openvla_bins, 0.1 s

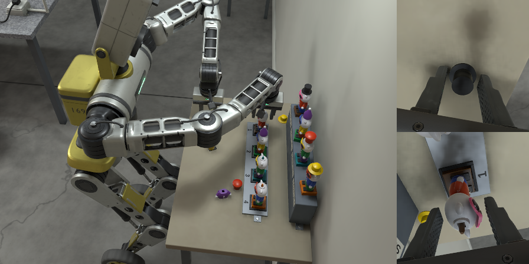R 231 -61 1393, 2 49 87, -99 -10 8, 53. L 38 -69 1502, 0 65 76, -99 -9 8, 38. Base. Camera 1110, 0 -65 -76

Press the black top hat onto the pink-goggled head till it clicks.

128 119 118 128 128 128 123 128 128 128 128 128 128 1 128 128 128
